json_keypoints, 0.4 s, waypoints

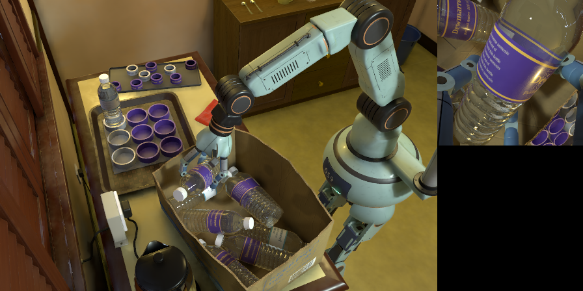R 594 2 184, 37 2 -93, 50 -84 18, 76, tips 0 -44 152, 41 23 145, -39 25 146. Base. Camera 835 645 1021, -28 -62 -73, -91 41 0
{"arm": {"points": [550.2, -0.1, 295.8, 570.1, 42.3, 175.4, 618.3, -38.6, 193.0], "thumb": [0.0, -44.3, 152.4], "index": [40.8, 23.0, 145.4], "middle": [-39.2, 25.1, 146.2]}, "base": [0.0, 0.0, 0.000]}

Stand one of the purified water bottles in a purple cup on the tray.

{"arm": {"points": [546.4, -7.4, 325.6, 581.5, 27.3, 208.9, 616.5, -43.9, 226.6], "thumb": [0.0, -25.2, 149.8], "index": [37.8, 21.9, 147.4], "middle": [-39.2, 22.0, 147.2]}, "base": [0.0, -0.1, 0.000]}
